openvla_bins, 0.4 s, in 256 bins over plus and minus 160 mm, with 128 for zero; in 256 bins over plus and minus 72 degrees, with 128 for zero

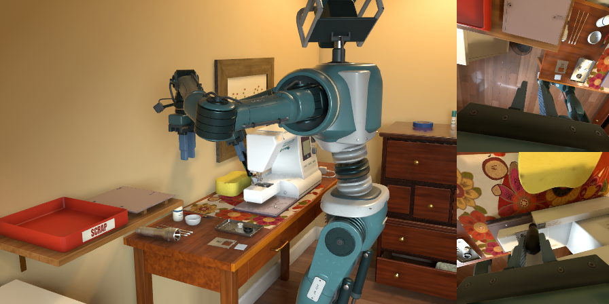R 63 21 1960, 35 92 18, 41 -32 85, 25. L -115 8 1324, 1 98 21, 51 -19 84, 23. Base. Camera 1382, -2 -98 -21

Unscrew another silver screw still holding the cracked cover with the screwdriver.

128 125 127 134 144 132 1 128 128 128 128 128 128 54 128 128 128
